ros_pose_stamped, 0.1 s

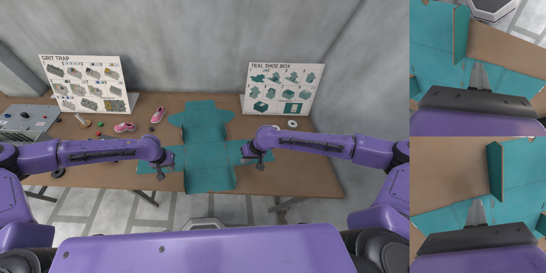R 415 -204 870, -1 22 -98, -6 97 22, 0. L 397 137 871, 2 -23 -97, -6 97 -23, 0. Base. Head -3 56. Camera 120 -3 1536, 56 -3 -83, -5 -100 0
right_pose: {position: {x: 0.4145, y: -0.2039, z: 0.8705}, orientation: {x: -0.029, y: 0.993, z: 0.111, w: 0.000}}
right_gripper: {position: 0.0000}
left_pose: {position: {x: 0.3968, y: 0.1368, z: 0.8711}, orientation: {x: -0.029, y: 0.993, z: -0.115, w: 0.006}}
left_gripper: {position: 0.0000}
base: {forward: 0.0000, left: 0.0000, turn_left: 0.000}
head: {pan: -0.049, tilt: 0.981}

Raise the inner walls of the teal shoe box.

right_pose: {position: {x: 0.4451, y: -0.2567, z: 0.8695}, orientation: {x: -0.028, y: 0.997, z: 0.076, w: -0.003}}
left_pose: {position: {x: 0.4218, y: 0.1927, z: 0.8702}, orientation: {x: -0.029, y: 0.997, z: -0.076, w: 0.005}}
